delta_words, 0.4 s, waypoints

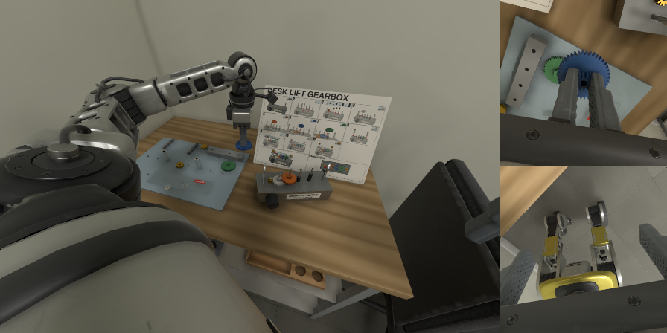R 254 144 30, 0 100 0, 71 0 -71, 110. L -21 309 457, 0 100 0, -3 0 -100, 13. Base. Head 45 43. Camera 468, 0 68 73, 100 0 0

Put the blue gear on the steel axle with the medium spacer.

R right 0 L right 151 up 7 near 67 ccw 4 close 13 B500500500 E499500
